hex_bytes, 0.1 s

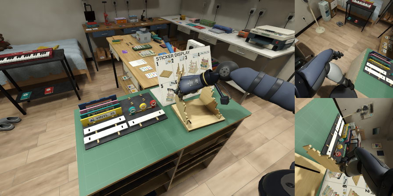R 169 408 493, -8 84 53, -99 -1 -14, 1, tips 15 38 124, 24 54 125, 6 55 125, -10 43 56, -22 41 51. L -423 211 110, 47 77 43, 88 -36 -31, 96, tips 15 12 123, 21 -106 124, 4 -106 125, -13 -107 122, -28 -104 102. Base. Head -20 41. Camera 572, 0 66 75, 100 0 0

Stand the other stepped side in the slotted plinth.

8067828397AA80177DFFF800800800800800800800800800800800800800800800800800800800800800000800800800800800800800800800800800800800800800800800800800800
